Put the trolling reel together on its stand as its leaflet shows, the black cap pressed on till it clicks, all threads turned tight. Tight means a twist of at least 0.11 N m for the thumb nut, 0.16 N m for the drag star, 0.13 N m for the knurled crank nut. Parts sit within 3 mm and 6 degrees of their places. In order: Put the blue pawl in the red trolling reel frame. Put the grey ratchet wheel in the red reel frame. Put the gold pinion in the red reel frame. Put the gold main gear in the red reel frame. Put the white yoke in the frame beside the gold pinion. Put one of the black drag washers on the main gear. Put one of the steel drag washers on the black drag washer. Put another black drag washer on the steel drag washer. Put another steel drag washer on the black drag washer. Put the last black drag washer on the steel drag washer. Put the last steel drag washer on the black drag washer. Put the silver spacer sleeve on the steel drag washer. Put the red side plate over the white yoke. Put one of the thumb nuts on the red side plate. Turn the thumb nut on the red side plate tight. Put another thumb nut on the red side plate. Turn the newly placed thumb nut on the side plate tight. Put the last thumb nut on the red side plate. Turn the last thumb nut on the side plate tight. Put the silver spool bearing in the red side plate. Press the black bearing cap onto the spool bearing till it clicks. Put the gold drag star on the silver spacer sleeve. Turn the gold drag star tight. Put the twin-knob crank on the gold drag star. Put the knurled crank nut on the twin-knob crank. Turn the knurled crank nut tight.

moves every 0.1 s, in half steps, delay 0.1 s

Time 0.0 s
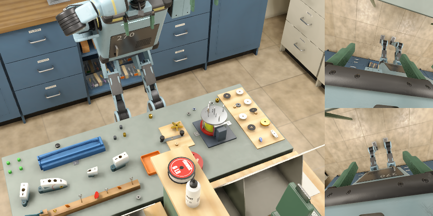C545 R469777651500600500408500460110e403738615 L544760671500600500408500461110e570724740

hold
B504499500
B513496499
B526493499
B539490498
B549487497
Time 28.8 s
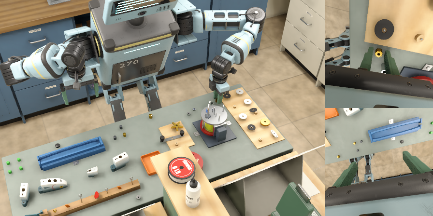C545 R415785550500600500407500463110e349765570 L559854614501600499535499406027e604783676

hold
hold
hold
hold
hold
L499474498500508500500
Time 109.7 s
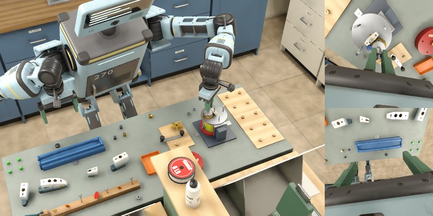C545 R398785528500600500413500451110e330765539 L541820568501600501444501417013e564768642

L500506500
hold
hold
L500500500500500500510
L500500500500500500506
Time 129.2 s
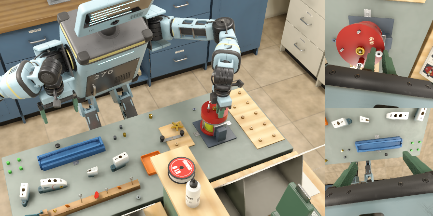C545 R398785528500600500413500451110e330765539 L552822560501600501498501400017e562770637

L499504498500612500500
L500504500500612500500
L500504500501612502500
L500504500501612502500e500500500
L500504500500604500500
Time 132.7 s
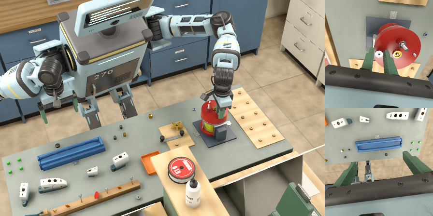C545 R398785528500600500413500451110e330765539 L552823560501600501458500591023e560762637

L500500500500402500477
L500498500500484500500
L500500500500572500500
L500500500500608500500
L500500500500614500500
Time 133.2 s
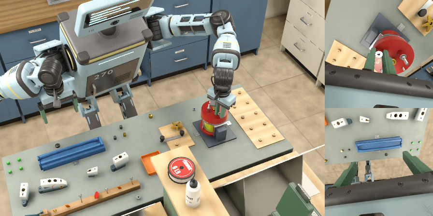C545 R398785528500600500413500451110e330765539 L552823560501600501445500584016e560762637

L500500500500614500500e503508500
L502500499500614500500
L502500499500616500500
L502500499500616500500
L502500499500616500500e500504497
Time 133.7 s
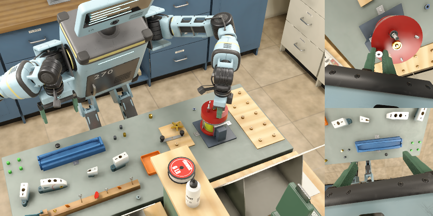C545 R398785528500600500413500451110e330765539 L552823560501600501540499592016e561765637

L502500499500614500500
L500500497500614500500
L500500497500616500500
L500500497500616500500e501506502
L500500497500614500500
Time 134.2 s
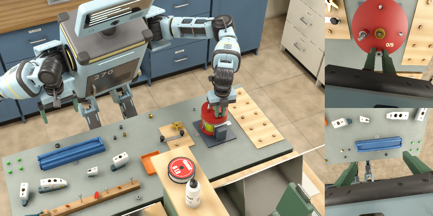C545 R398785528500600500413500451110e330765539 L552823560501600501600499495016e562767637

L499500498500614500500
L499500498498614501500
L499500498498616501500e503506500
L499500498500614500500
L499500498500614500500
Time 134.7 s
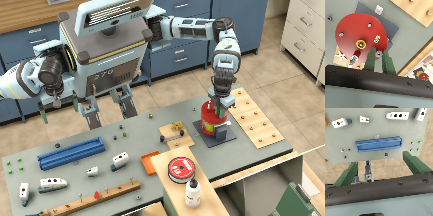C545 R398785528500600500413500451110e330765539 L552823560501600501541500409016e562770637

L499500498501610502500e500504497
L499500498501582502500
L499500498500554500500
L500500500500542500500
L500500500500538500500
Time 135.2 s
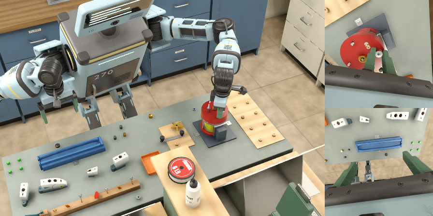C545 R398785528500600500413500451110e330765539 L552823560501600501464501407016e563771637

L499500498500536500500
L499500498500542500500
L500500500501570502500
L500500500501600502500e500502500
L500500500500612500500
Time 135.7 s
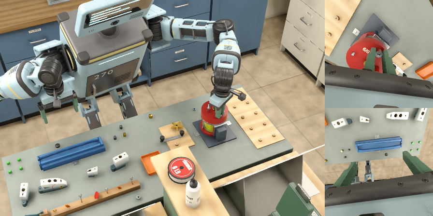C545 R398785528500600500413500451110e330765539 L552823560501600501421501438016e563772637

L500500500500606500500
L500500500500566500500
hold
hold
L500500500500500500500
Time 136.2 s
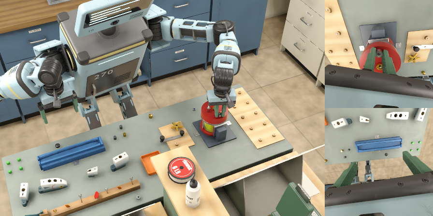C545 R398785528500600500413500451110e330765539 L552823560501600501400501496016e563773637

L500500500500492500510
L500500500500452500506e499492498
L500500500500408500500
L500498500500388500500
L500500500500386500500
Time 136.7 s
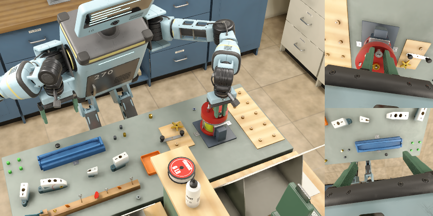C545 R398785528500600500413500451110e330765539 L552823560501600501413501450022e563772637

L500500500500386500500e498488501
L500500500500384500500
L500498500499384498500
L500502500500386500500
L500500500500386500500e500492500
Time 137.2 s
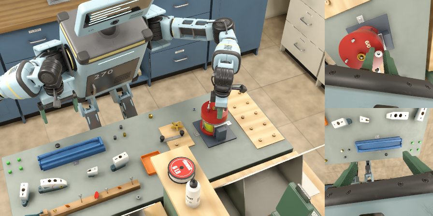C545 R398785528500600500413500451110e330765539 L552823560501600501505501400022e562770637

L500500500500386500500
L500500500499386498500
L500500500499384498500e497490503
L500500500500384500500
L500500500500386500500
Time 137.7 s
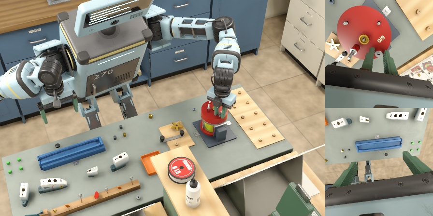C545 R398785528500600500413500451110e330765539 L552823560501600501586499449022e562768637

L500502500500386500500e497490500
L500498500500386500500
L500498500500386500500
L500500500500386500500
L500500500500386500500e496486498
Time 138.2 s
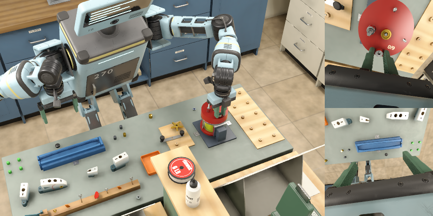C545 R398785528500600500413500451110e330765539 L552823560501600501578499563022e562766637

L500500500500386500500
L499500498500386500500
L500500500502384499500
L500500500502384499500e493482498
L500498500500386500500
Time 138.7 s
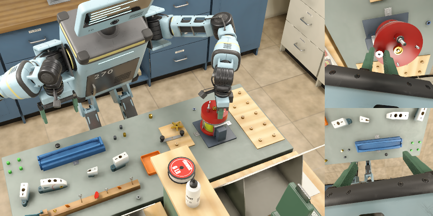C545 R398785528500600500413500451110e330765539 L552823560501600501479499598022e560762637

L500498500500386500500
L500500500500402500477
L500502500500482500500
L500500500500570500500
L500500500500608500500
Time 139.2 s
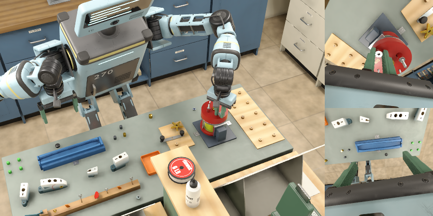C545 R398785528500600500413500451110e330765539 L552823560501600501429500570017e560761637

L500500500500614500500e503508500
L502500499500614500500
L502500499500614500500
L502500499500616500500
L502500499500616500500e502506499
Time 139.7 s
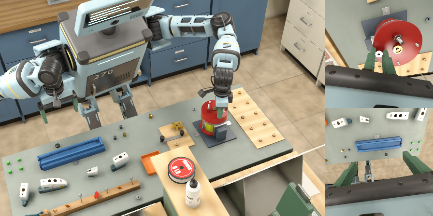C545 R398785528500600500413500451110e330765539 L552823560501600501519499598016e561764637

L502500499500614500500
L502500499500614500500
L500500497500614500500
L500500497500614500500e502508499
L500500497500614500500
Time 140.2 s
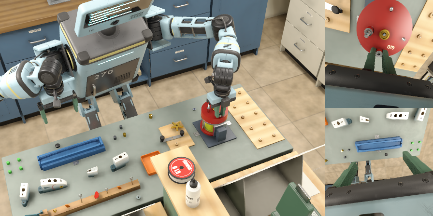C545 R398785528500600500413500451110e330765539 L552823560501600501599498517016e562767637

L500500497501616502500
L500500497501616502500e500506500
L499500498498616501500
L499500498498614501500
L499500498500614500500e502504499
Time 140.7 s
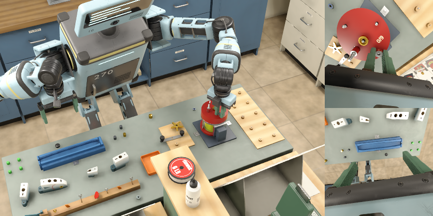C545 R398785528500600500413500451110e330765539 L552823560501600501559500420016e562770637

L499500498500616500500
L499500498501614502500
L499500498501614502500
L499500498501616502500e500502500
L499500498501616502500
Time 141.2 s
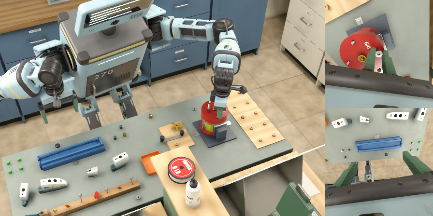C545 R398785528500600500413500451110e330765539 L552823560501600501455501410016e563771637

L500500500500614500500
L500500500500616500500
L500500500500608500500e500500500
L500500500500566500500
hold
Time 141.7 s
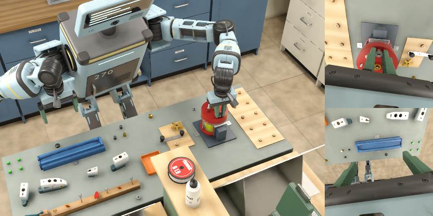C545 R398785528500600500413500451110e330765539 L552823560501600501400501492016e563772637

hold
L500500500501500502500
hold
L500500500500500500500
hold
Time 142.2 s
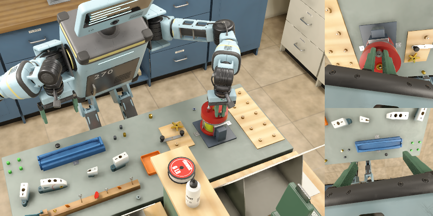C545 R398785528500600500413500451110e330765539 L552823560501600501400501496016e563772637

L500500500500492500510
L500500500500452500506
L500500500500408500500
L500500500500388500500
L500500500500384500500e500492503
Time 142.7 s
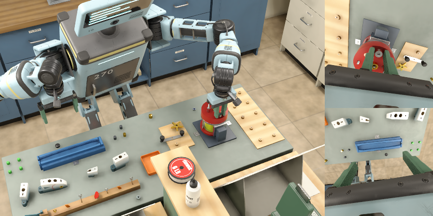C545 R398785528500600500413500451110e330765539 L552823560501600501419501441022e563772637

L500500500499386498500
L500500500499386498500
L500500500500386500500
L500500500500384500500e499490498
L500500500500384500500
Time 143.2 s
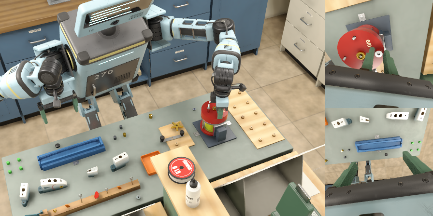C545 R398785528500600500413500451110e330765539 L552823560501600501516501401022e562770637

L500500500500386500500
L500500500500386500500e500492500
L500500500500384500500
L500500500499384498500
Re500502500 L500502500500386500500e497488500
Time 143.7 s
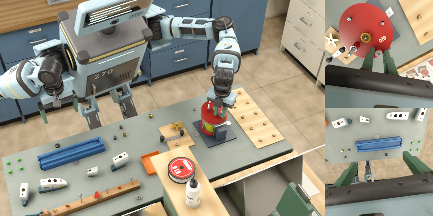C545 R398785528500600500413500451110e330765539 L552823560501600501595499470022e562769637

L500498500500386500500
L500498500500386500500
L500500500500386500500
L500502500502386499500e496488498
L500500500502384499500
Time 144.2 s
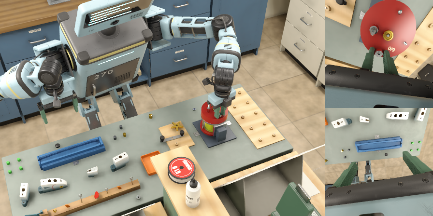C545 R398785528500600500413500451110e330765539 L552823560501600501570498571022e561765637

L499498498500386500500
L500500500500386500500
L500500500500384500500e495484497
L500500500500386500500
L498498501500386500500
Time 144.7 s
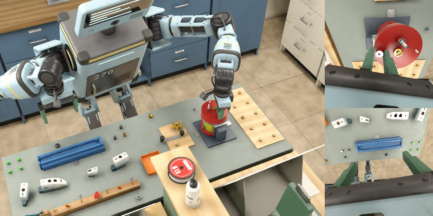C545 R398785528500600500413500451110e330765539 L552823560501600501469499595022e560762637

L500500500500384500500
L500502500502402499477
L500500500502484499500
L500498500500570500500e501502502
L500500500498608501500
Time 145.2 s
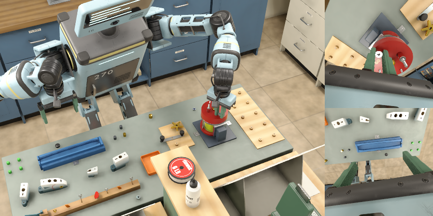C545 R398785528500600500413500451110e330765539 L552823560501600501436500577016e560761637

L500500500500614500500
L502500499500614500500
L502500499500616500500e503510500
L502500499500616500500
L502500499500614500500
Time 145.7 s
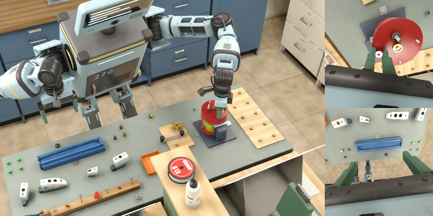C545 R398785528500600500413500451110e330765539 L552823560501600501540498592016e561765637

L502500499500614500500e502506499
L502500499500614500500
L502500499500614500500
L500500497500614500500
L500500497500616500500e500506497
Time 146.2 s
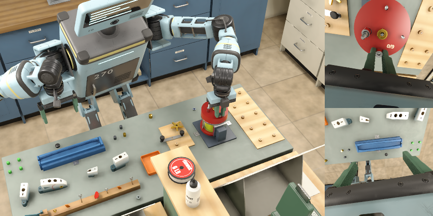C545 R398785528500600500413500451110e330765539 L552823560501600501600498506016e562768637

L500500497501616502500
L500500497501616502500
L499500498498614501500
L499500498498614501500e503504500
L499500498501614502500
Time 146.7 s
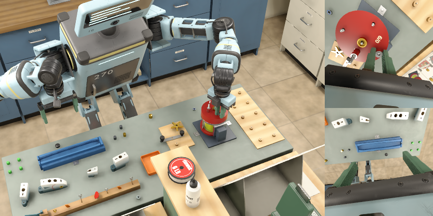C545 R398785528500600500413500451110e330765539 L552823560501600501551500414016e562770637

L499500498501616502500
L499500498501616502500
L499500498501614502500e500502500
L499500498501614502500
L499500498501616502500
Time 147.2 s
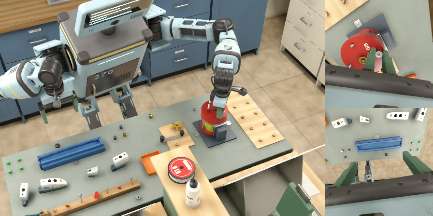C545 R398785528500600500413500451110e330765539 L552823560501600501446502416016e563771637

L500500500501616502500
L500500500500614500500e501504502
L500500500500606500500
L500500500500566500500
hold
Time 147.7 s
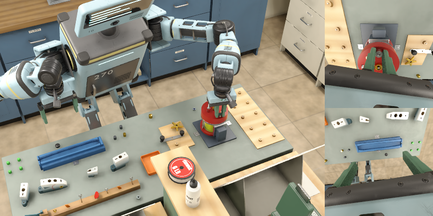C545 R398785528500600500413500451110e330765539 L552823560501600501400501494016e563773637

hold
L500500500500500500500
L500500500500492500510
L500500500500454500506
L500500500500414500500e498488501
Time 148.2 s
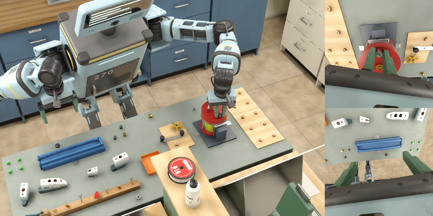C545 R398785528500600500413500451110e330765539 L552823560501600501402501480026e563773637

L500500500500396500500
L500498500500392500500
L500500500500392500500
L500500500500392500500
L500500500500392500500e500492503
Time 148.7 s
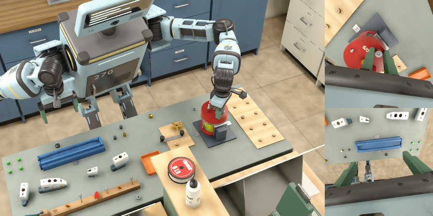C545 R398785528500600500413500451110e330765539 L552823560501600501466501406022e563771637

L500500500499392498500
L500500500499392498500
L500500500500392500500
L500500500500392500500e499490498
L500500500500392500500
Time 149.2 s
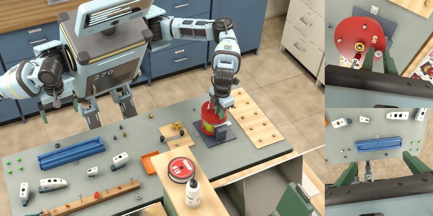C545 R398785528500600500413500451110e330765539 L552823560501600501563500423022e562769637

L500498500500392500500
Re500502500 L498502501500392500500e498490501
L500500500499392498500
L500500500500394500500
L500498500500392500500
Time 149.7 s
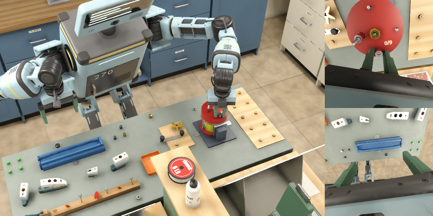C545 R398785528500600500413500451110e330765539 L552823560501600501599499515022e562767637

L500500500500392500500
L500500500500392500500e496486498
L500500500500392500500
L500498500502392499500
L500500500502392499500
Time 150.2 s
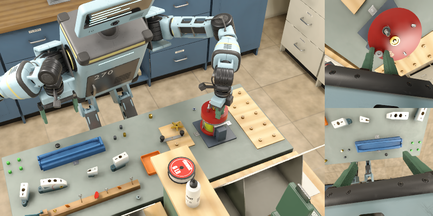C545 R398785528500600500413500451110e330765539 L552823560501600501537498593022e561765637

L500500500500392500500
L500500500500392500500e496484501
L500500500500392500500
L499500498500408500477
L500502500500484500500
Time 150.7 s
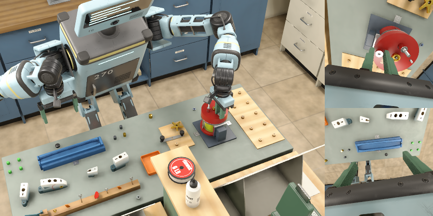C545 R398785528500600500413500451110e330765539 L552823560501600501443499582017e560762637

L500500500500566500500
L500500500500602500500
L500500500500608500500e502506499
L502500499500608500500
L502500499500608500500
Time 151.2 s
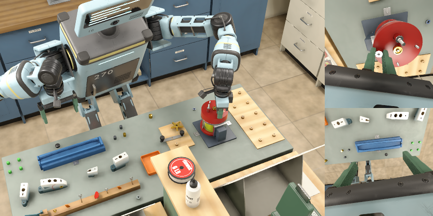C545 R398785528500600500413500451110e330765539 L552823560501600502524498597017e561764637

L502500499500608500500
L502500499500608500500
L502500499498608501500e502504499
L502500499498608501500
L500500497500608500500
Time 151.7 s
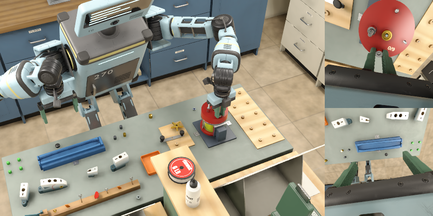C545 R398785528500600500413500451110e330765539 L552823560501600501596498529017e562767637

L500500497500608500500
L500500497500608500500
L500500497498610501500e501504504
L499500498500610503500
L499500498501608502500
